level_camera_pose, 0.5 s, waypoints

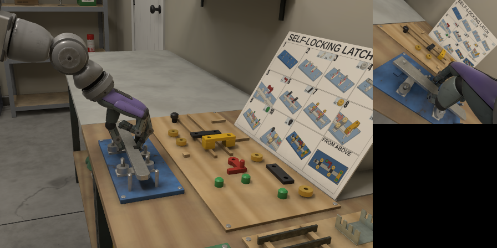R -114 328 747, 0 100 0, 94 0 35, 19, tips 15 31 122, 23 65 123, 6 65 123, -8 28 64, -17 31 57. Base. Camera 376, 1 35 94, 100 -3 0
R472582437500600500594500535019t500500500i500500500m500500500r500500500l500500500 B500500500

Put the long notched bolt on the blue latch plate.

R472583437495600496593506535004t504532484i498483495m499483493r500500498l501500501 B501500500
